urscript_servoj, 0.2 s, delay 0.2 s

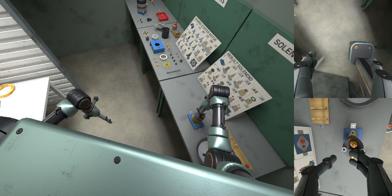R joints 16 0 80 -6 -91 -126, 529 -265 938, 9 -11 -99, -57 81 -14, 31, tips 0 -25 146, 12 23 147, -12 23 147. L joints -27 44 123 38 -88 113, 293 359 979, 0 0 -100, 0 -100 0, 126, tips 0 75 145, 12 -74 147, -12 -74 147. Torso joints 915. Base. Camera 118 18 1660, 49 12 -86, 25 -97 0
servoj([0.2872, 0.0061, 1.3955, -0.1045, -1.5920, -2.1929]) # right
rq_move(193) # right
set_thumb([0.000, -0.025, 0.146]) # right
set_index([0.012, 0.023, 0.147]) # right
set_middle([-0.012, 0.023, 0.147]) # right
servoj([-0.4693, 0.7748, 2.1519, 0.6714, -1.5406, 1.9672]) # left
rq_move(0) # left
set_thumb([0.000, 0.075, 0.145]) # left
set_index([0.012, -0.074, 0.147]) # left
set_middle([-0.012, -0.074, 0.147]) # left
set_torso([0.915])
set_base([0.000, 0.000, 0.0000])

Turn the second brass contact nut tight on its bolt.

servoj([0.3104, 0.0016, 1.3478, -0.1379, -1.6612, -1.5258]) # right
rq_move(192) # right
set_index([0.012, 0.024, 0.147]) # right
set_middle([-0.012, 0.024, 0.147]) # right
servoj([-0.4668, 0.7714, 2.1517, 0.6693, -1.5443, 1.9656]) # left
